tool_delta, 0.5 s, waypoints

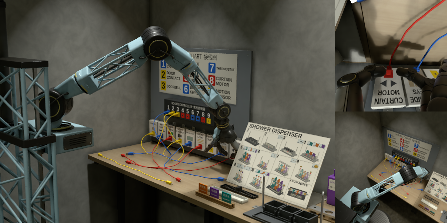R 308 617 2094, 24 91 33, -70 -7 71, 24, tips 0 -25 158, 30 125 157, 0 22 160, -30 118 162. Base. Camera 700, 0 18 98, 100 0 0

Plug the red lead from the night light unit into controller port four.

R584592459496501493501t500500500i500501499m500501500r500504497 B500500500
